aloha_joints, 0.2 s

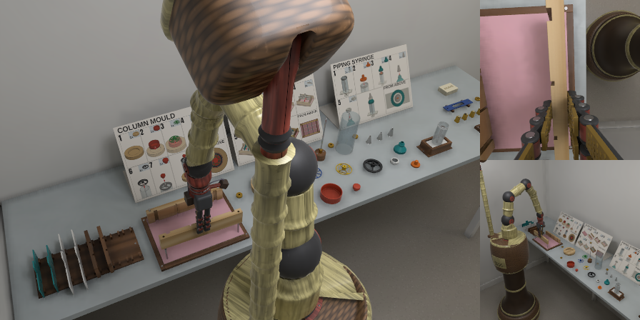R joints 16 11 48 103 4 17 -85, 444 -113 132, 1 2 -100, -90 43 0, 19. Torso joints 423. Base. Camera -242 515 1317, 46 -55 -69, -77 -64 0
[0.282, 0.195, 0.841, 1.792, 0.072, 0.305, -1.481, 0.15, 0.423, 0.000, 0.000, 0.000]

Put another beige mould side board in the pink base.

[0.274, 0.198, 0.838, 1.793, 0.028, 0.304, -1.429, 0.00, 0.423, 0.000, 0.000, 0.000]
